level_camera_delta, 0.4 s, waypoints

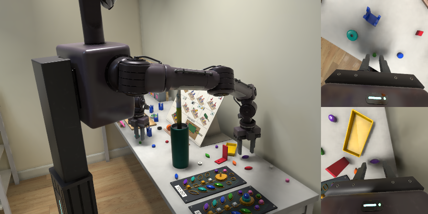R 365 622 1088, 0 100 0, 99 0 15, 49. L -145 622 1290, 0 100 0, 82 0 -58, 28. Base. Camera 1460, -2 33 94, 100 5 0

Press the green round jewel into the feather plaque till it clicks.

R500521501500501500460 L500520500500504500472 B500500500
